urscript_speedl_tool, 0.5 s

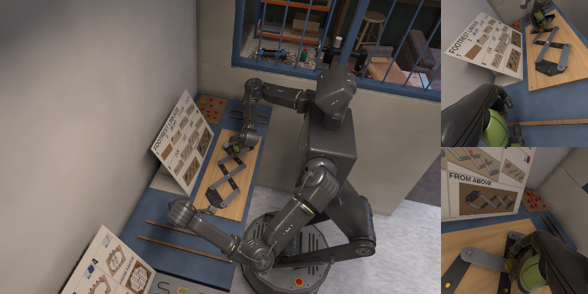R 114 1114 1053, 0 100 0, -36 0 93, 15, tips 7 32 123, 25 61 124, 7 63 125, -10 43 56, -22 42 51. L -89 1030 630, 0 100 0, 17 0 -99, 18, tips 17 -24 106, 17 -70 108, 6 -43 74, -10 -40 66, -21 -39 60. Base. Camera 1950, 3 71 70, 100 -4 0

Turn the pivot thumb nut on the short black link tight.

speedl(in_tool([0.001, -0.001, -0.002, 0.00, 0.00, 0.00]), a=5) # right
rq_move(199) # right
set_thumb([-0.036, -0.084, 0.039]) # right
set_index([0.008, 0.045, 0.016]) # right
set_middle([0.004, 0.048, 0.020]) # right
set_ring([0.000, 0.000, 0.000]) # right
set_little([0.000, 0.000, 0.000]) # right
speedl(in_tool([0.000, 0.000, 0.000, 0.00, 0.00, 0.00]), a=5) # left
rq_move(208) # left
set_thumb([0.000, 0.000, 0.000]) # left
set_index([0.000, 0.000, 0.000]) # left
set_middle([0.000, 0.000, 0.000]) # left
set_ring([0.000, 0.000, 0.000]) # left
set_little([0.000, 0.000, 0.000]) # left
set_base([0.000, 0.000, 0.000])
